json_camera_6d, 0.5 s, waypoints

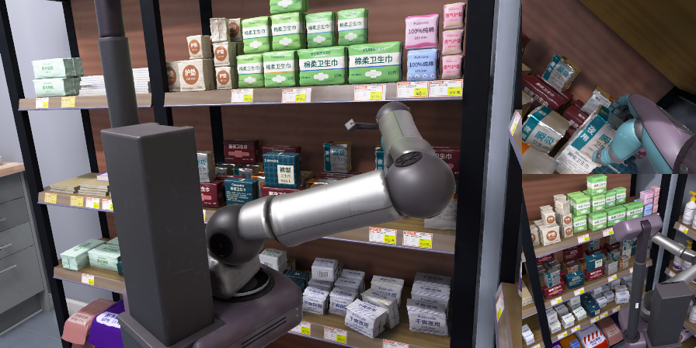R 361 -46 1162, 21 75 63, 28 -66 69, 79, tips 15 0 125, 21 94 125, 4 94 125, -13 94 121, -28 95 107. Base. Camera 1330, -7 -97 -25
{"arm": {"position": [0.361, -0.046, 1.162], "rotation": [-0.937, -0.032, 0.348, 0.280, -0.664, 0.694], "gripper": 0.079, "thumb": [0.015, 0.000, 0.125], "index": [0.021, 0.094, 0.125], "middle": [0.004, 0.094, 0.125], "ring": [-0.013, 0.094, 0.121], "little": [-0.028, 0.095, 0.107]}, "base": [0.000, 0.000, 0.000]}

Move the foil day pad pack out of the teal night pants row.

{"arm": {"position": [0.376, -0.067, 1.137], "rotation": [-0.899, 0.044, 0.435, 0.282, -0.703, 0.653], "gripper": 0.071, "thumb": [0.015, 0.004, 0.125], "index": [0.021, 0.089, 0.125], "middle": [0.004, 0.090, 0.125], "ring": [-0.013, 0.090, 0.121], "little": [-0.028, 0.092, 0.108]}, "base": [0.000, 0.000, 0.000]}
